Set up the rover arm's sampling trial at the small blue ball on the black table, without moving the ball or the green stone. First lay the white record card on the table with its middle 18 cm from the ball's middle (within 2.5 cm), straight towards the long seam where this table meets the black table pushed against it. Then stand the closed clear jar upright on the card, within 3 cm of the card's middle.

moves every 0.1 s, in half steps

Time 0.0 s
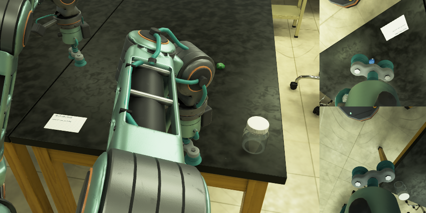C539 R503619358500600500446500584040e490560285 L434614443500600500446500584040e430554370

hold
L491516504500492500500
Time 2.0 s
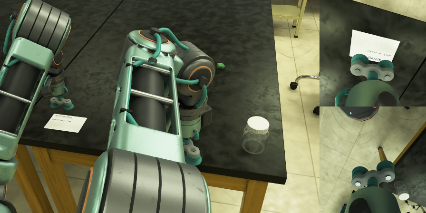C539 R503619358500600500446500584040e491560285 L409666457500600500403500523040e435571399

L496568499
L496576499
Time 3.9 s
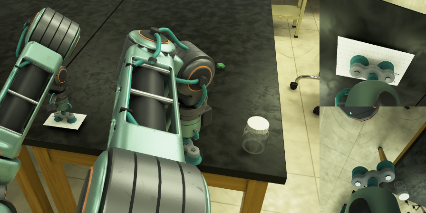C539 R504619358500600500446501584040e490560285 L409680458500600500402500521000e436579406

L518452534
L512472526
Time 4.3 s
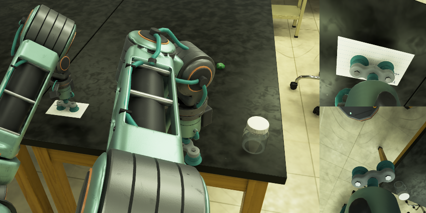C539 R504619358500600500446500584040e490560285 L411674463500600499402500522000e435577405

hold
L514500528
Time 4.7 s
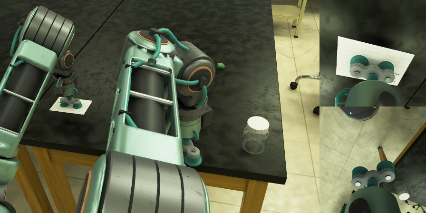C539 R504618358500600500446500584040e490560285 L414674469499600499402500522000e433579408

L534528577502500499500
L523538555
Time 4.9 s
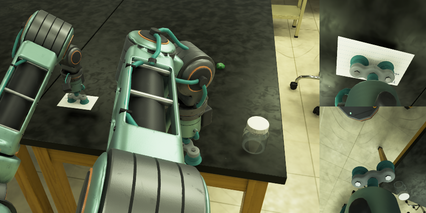C539 R503619358500600500446500584040e490560285 L418677477499600499402500522000e430584413

L513544530
L505536512
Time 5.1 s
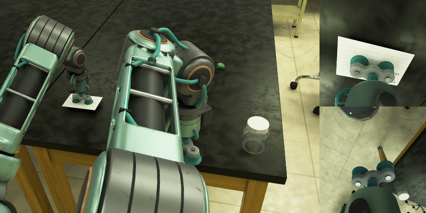C539 R503619358500600500446500584040e490560285 L419682481500600500402500522000e429588417

L501524502500500500530
L500514498
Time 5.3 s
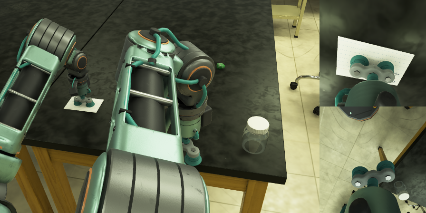C539 R504619358500600500446500584040e490560285 L420684482500600500402500522000e430590418

hold
hold
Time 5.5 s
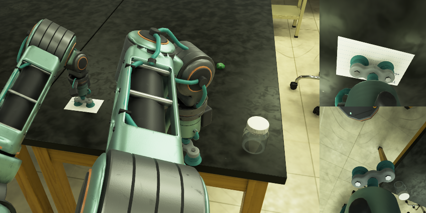C539 R503618358500600500446500584040e490560285 L420685482500600500402500522040e430590418

hold
hold
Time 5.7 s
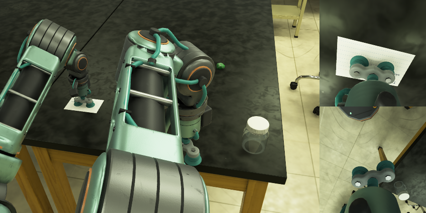C539 R503619358500600500446500584040e490560285 L420685482500600500402500522040e430590418

hold
hold
L509470496
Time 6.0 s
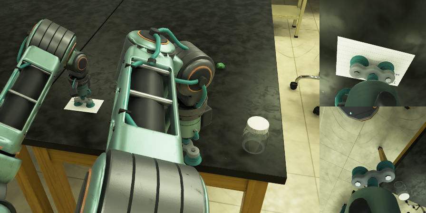C539 R503619358500600500446500584040e490560285 L420684482500600500402500522040e430590418

L521438489500498500500
L547432477
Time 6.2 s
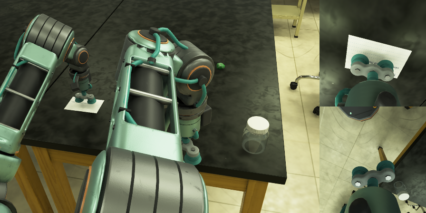C539 R503619358500600499446501584040e490560285 L423676480500600500402500521040e430586415

L573442465500496500500
L587458458500492498500
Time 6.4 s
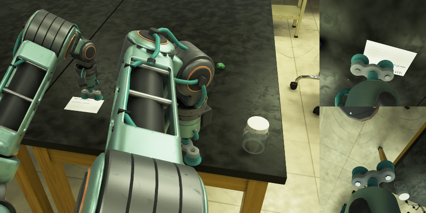C539 R503618358500600500446500584040e490560285 L432671476500600500402500519040e433581410

L593470458500488498500
L593478458499488498500e537482458
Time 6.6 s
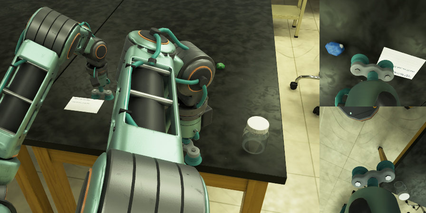C539 R504619358500600500446500584040e490560285 L443668471501600501401501514040e437578405

L593478458499488498500
L594480456500488498500
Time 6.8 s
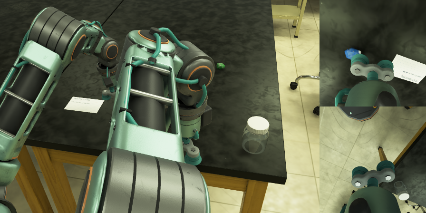C539 R503619358500600500446501584040e490560285 L453665466502600500400501510040e441576400

L594478454500488498500
L594478456499488498500
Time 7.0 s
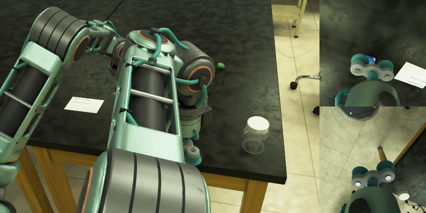C539 R504619358500600500446500584040e490560285 L463663461502600501400502505040e444575396

L596480456499488498500
L596480456501486496500
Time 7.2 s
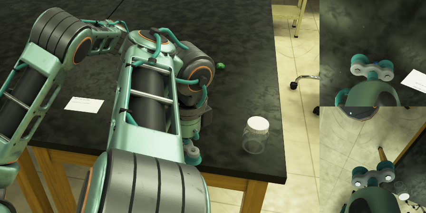C539 R503619358500600500446500584040e490560285 L474661457503600501400503500040e446574392

L594480456501486496500
L594480456499488498500
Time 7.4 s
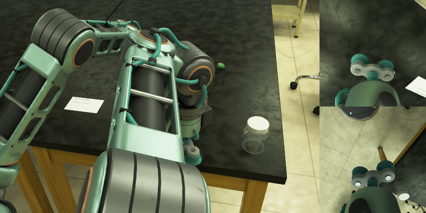C539 R504619358500600500446500584040e490560285 L484659452504600501400504495040e448573389

L596480456499488498500
L594480456500488498500
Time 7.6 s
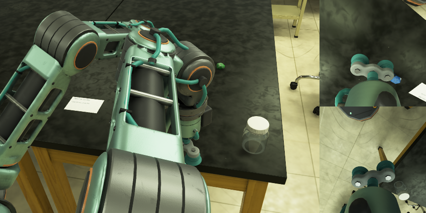C539 R503619358500600500446500584040e490560285 L495656447504600501401504490040e450574388

L594480456501488496500
L594480456501488496500
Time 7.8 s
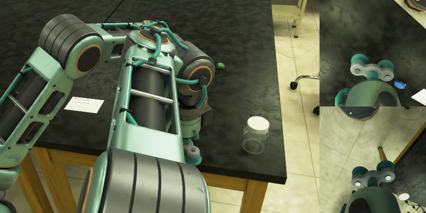C539 R504619358500600500446500584040e490560285 L505654442505600502401505485040e452575386

L594480456499488498500
L593480458499488498500
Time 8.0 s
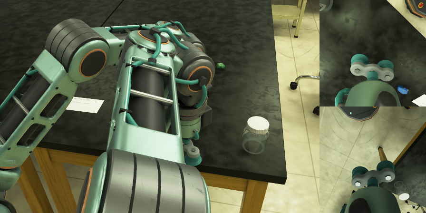C539 R503618358500600500446500584040e490560285 L516652437505600501402505481040e455577386

L593480458501486496500
L594480456501486496500
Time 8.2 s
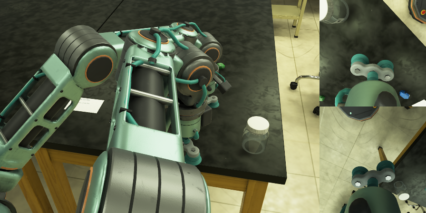C539 R504619358500600500446500584040e490560285 L526649432506600502403506475040e458580385

L594480456500488498500
L591480457499488498500
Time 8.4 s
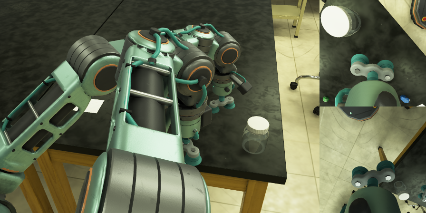C539 R503618358500600500446500584040e490560285 L537647427506600503404507471040e462585385

L591482459499488496500
L581484465501488496500
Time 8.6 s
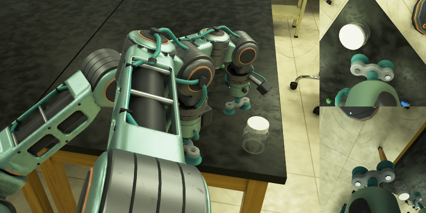C539 R504619358500600500446500584040e491560285 L546645423507600503406508466040e467593385

L567488470500488498500
L537494483
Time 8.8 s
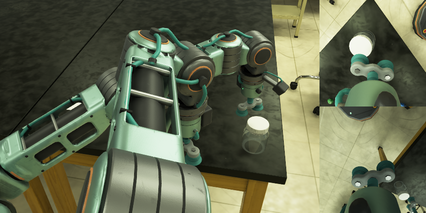C539 R504619358500600500446500584040e490560285 L553644420507600503408508463040e473603385

L512500495
L500500500500500498500
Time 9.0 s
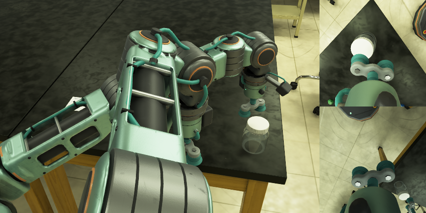C539 R504619358500600500446500584040e490560285 L553644420508600503408508462040e474607385

hold
hold
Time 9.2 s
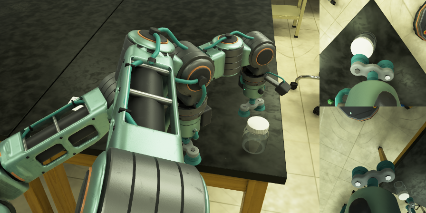C539 R503618358500600500446500584040e490560285 L553644420508600503408509462040e474606385

L505532505500500500460
L507562512e506530510
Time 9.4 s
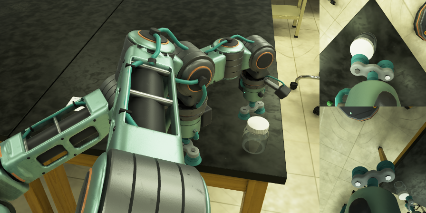C539 R503618358500600500446500584040e490560285 L554648420508600503408509462040e474607385

L505566512e506530510
L504558507
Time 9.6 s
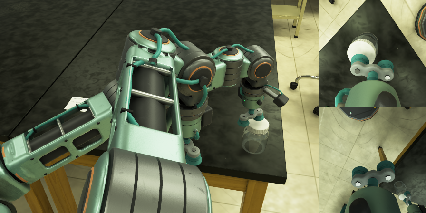C539 R504619358500600500446500584040e491560285 L555656422508600503408508462000e475610386

L504544501
L502526499
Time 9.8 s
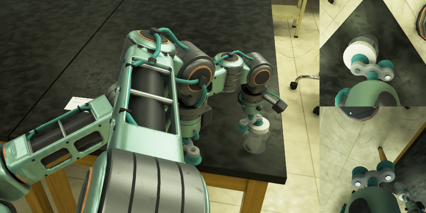C539 R503618358500600500446500584040e490560285 L555659422508600503408509462000e475613386

L500514500
hold
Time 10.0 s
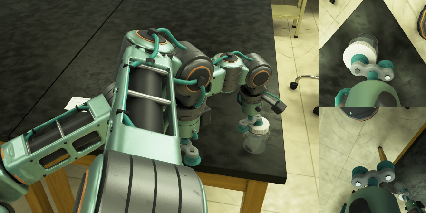C539 R503618357500600500446500584040e490560285 L555659422509599504408510462000e475612386

hold
L502512500
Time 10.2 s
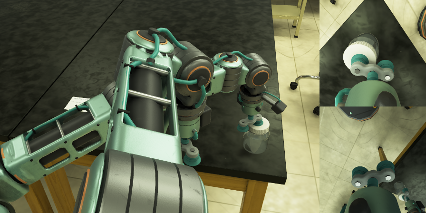C539 R503618358500600500446500584040e490560285 L555659422510599504408510462000e475611386

hold
L498508500
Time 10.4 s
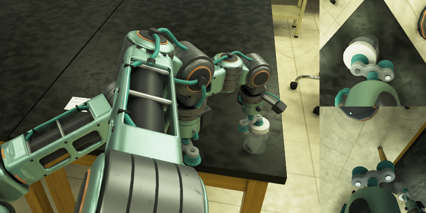C539 R503618358500600500446500584040e490560285 L555659422510599504408510462000e475612386

L494488499
L490466499
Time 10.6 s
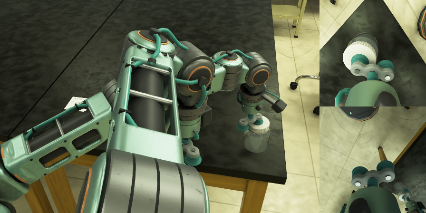C539 R504619358500600500446500584040e490560285 L555658422510599504408511462000e474610386

L474452504
L461450507499502506500
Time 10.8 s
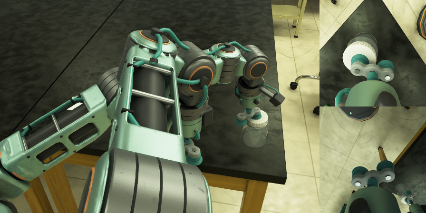C539 R504619358500600500446500584040e490560285 L552652423510599504408511462000e472604386

L470466505
L487490503
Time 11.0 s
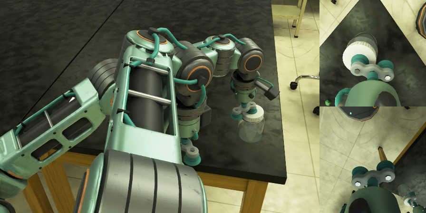C539 R503618358500600500446500584040e490560285 L549649423510599504408511463000e470599385

hold
hold
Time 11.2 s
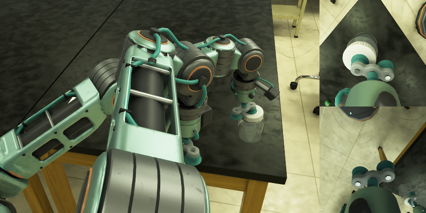C539 R504619358500600500446500584040e490560285 L549650424510599504408510463000e470599386

L497498497498500508500
hold
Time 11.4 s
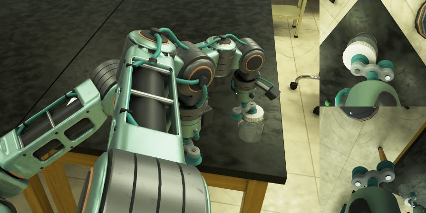C539 R504618358500600500446500584040e490560285 L549649423509600504408509463000e470599386

L479500503
L450502512
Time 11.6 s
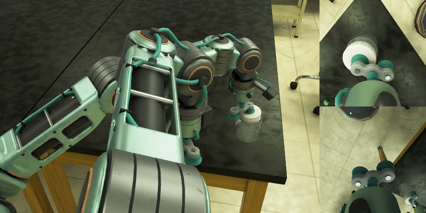C539 R504619358500600500446500584040e490560285 L546650424508600504408509463000e470597385

L421498517
L402496519
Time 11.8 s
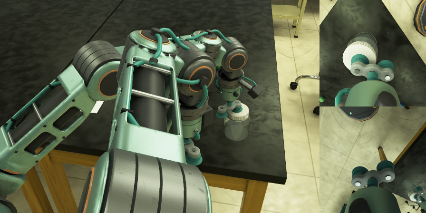C539 R504619358500600500446500584040e490560285 L537650427509600504408510463000e464588384

L398496522
L399498524e457444481
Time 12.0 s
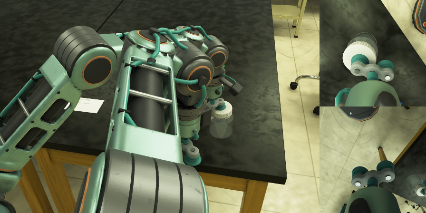C539 R503618358500600500446500584040e490560285 L525649429509599504408510463000e459579382

L399498526e460452480
L399498524e461458484
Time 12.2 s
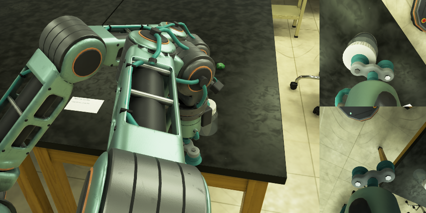C539 R504619358500600500446500584040e490560285 L514649432509599504408510463000e454573380

L397498524498500508500e462462486
L397498526e464466489
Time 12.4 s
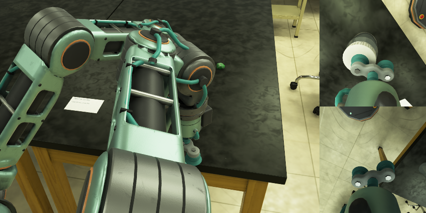C539 R504618358500600500446500584040e490560285 L503649434509599504408510463000e450568378

L399498526e467472492
L399498526e468476494
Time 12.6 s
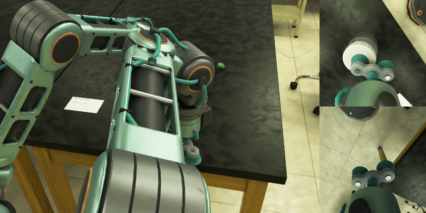C539 R503618358500600500446500584040e491560285 L492649437509600504408510463000e445565377

L399498526e468480496
L399498526e471482499
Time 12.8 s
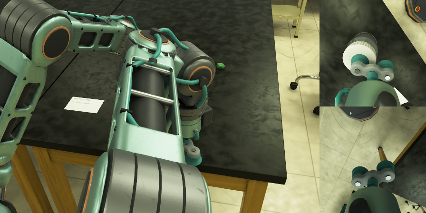C539 R504619358500600500446500584040e490560285 L480649440509600504408510463000e441562377

L401498526e473486501
L400498528e473488508
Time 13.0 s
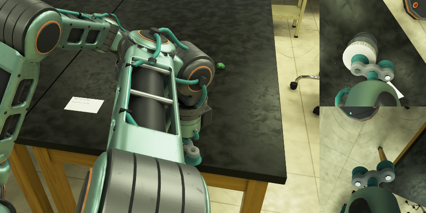C539 R503619358500600500446500584040e490560285 L469649443509600504408510463000e437560377

L400500535e474492514
L405500540e477496519
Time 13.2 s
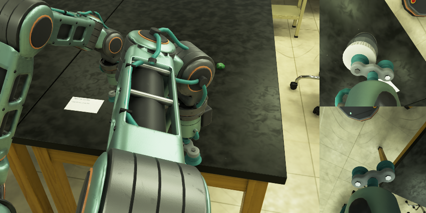C539 R503618358500600500446500584040e491560285 L458649447509600504408510463000e434558379

L407500542e475502525
L407498549e473504532
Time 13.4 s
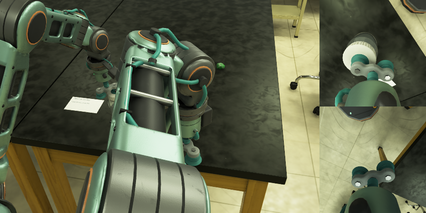C539 R504619358500600500446500584040e490560285 L448649452509600503408510463000e430558382

L412498554e474508539
L417500559e474512545
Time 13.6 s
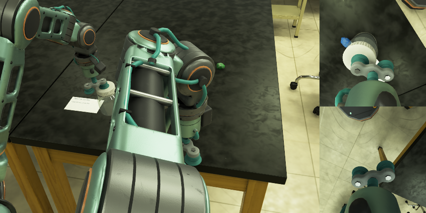C539 R503618358500600500446500584040e490560285 L438649458509600503408510463000e426559386

L420502564e473518551
L423504567e470524554
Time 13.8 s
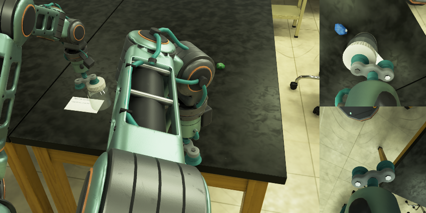C539 R504619358500600500446500584040e491560285 L429649465509600503408509463000e422560392

L425512568e469530556
L428522566e471534559
